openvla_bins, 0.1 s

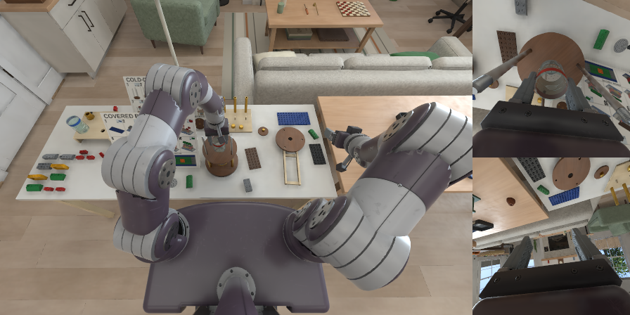R 389 -90 715, 12 -36 92, -99 -15 7, 80. L -78 -74 840, 0 48 88, -99 9 -5, 57. Base. Head 0 62. Camera 1628, 0 -47 -88

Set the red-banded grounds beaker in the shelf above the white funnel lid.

128 128 128 128 128 128 217 128 128 128 128 129 127 193 128 128 128 128 128
